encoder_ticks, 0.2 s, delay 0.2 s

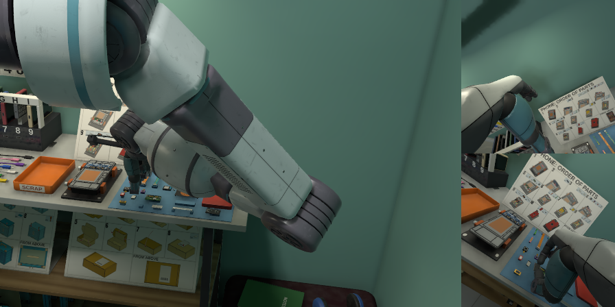R joints 27 44 -48 123 9 -78 60, 527 -154 46, 0 -1 -100, 100 -5 1, 4, tips 24 40 133, 27 75 136, 9 54 81. L joints 88 23 -55 101 47 -105 58, 725 -4 509, 0 0 -100, -100 0 0, 119, tips 22 14 152, 30 -130 154, 6 -130 154. Torso joints 553. Camera -634 -375 707, 91 -1 -42, 2 -100 7
2359,2543,1498,3444,2149,1156,2735,4,24,40,133,27,75,136,9,54,81,3052,2309,1418,3196,2585,855,2708,119,22,14,152,30,-130,154,6,-130,154,553

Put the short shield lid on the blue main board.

2518,2550,1414,3318,2448,1388,2326,0,25,44,132,28,71,134,9,55,81,3052,2309,1418,3197,2585,855,2708,119,22,14,152,30,-130,154,6,-130,154,553
